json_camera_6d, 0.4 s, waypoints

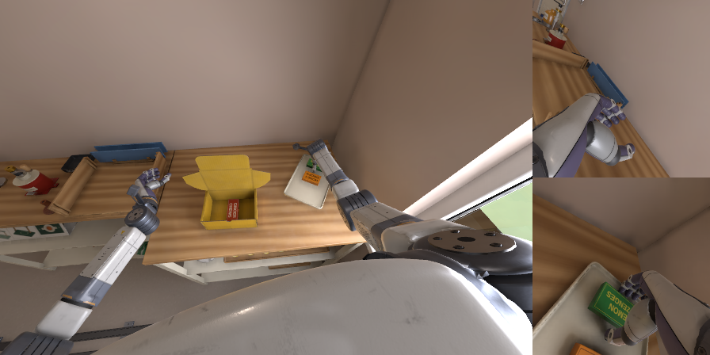R 271 -70 952, 12 65 75, 45 -71 54, 68, tips 15 5 125, 21 88 126, 4 88 126, -13 88 122, -27 91 109. L -418 -16 710, 32 -57 75, 94 26 -20, 44, tips 15 -17 125, 21 -76 125, 4 -76 126, -13 -77 121, -27 -79 109. Base. Head -18 53. Camera 739, 0 -60 -80
{"right": {"position": [0.271, -0.070, 0.952], "rotation": [-0.886, -0.272, 0.376, 0.448, -0.713, 0.540], "gripper": 0.068, "thumb": [0.015, 0.005, 0.125], "index": [0.021, 0.088, 0.126], "middle": [0.004, 0.088, 0.126], "ring": [-0.013, 0.088, 0.122], "little": [-0.027, 0.091, 0.109]}, "left": {"position": [-0.418, -0.016, 0.710], "rotation": [0.086, -0.775, -0.626, 0.944, 0.264, -0.196], "gripper": 0.044, "thumb": [0.015, -0.017, 0.125], "index": [0.021, -0.076, 0.125], "middle": [0.004, -0.076, 0.126], "ring": [-0.013, -0.077, 0.121], "little": [-0.027, -0.079, 0.109]}, "base": [0.000, 0.000, 0.000], "head": [-0.309, 0.927]}

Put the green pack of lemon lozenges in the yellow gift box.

{"right": {"position": [0.273, -0.071, 0.952], "rotation": [-0.885, -0.273, 0.376, 0.449, -0.714, 0.538], "gripper": 0.068, "thumb": [0.015, 0.005, 0.125], "index": [0.021, 0.089, 0.125], "middle": [0.004, 0.089, 0.126], "ring": [-0.013, 0.088, 0.122], "little": [-0.027, 0.091, 0.109]}, "left": {"position": [-0.419, -0.016, 0.710], "rotation": [0.086, -0.775, -0.626, 0.944, 0.264, -0.196], "gripper": 0.044, "thumb": [0.015, -0.017, 0.125], "index": [0.021, -0.076, 0.125], "middle": [0.004, -0.076, 0.126], "ring": [-0.013, -0.076, 0.122], "little": [-0.027, -0.079, 0.109]}, "base": [0.000, 0.000, 0.000], "head": [-0.310, 0.927]}
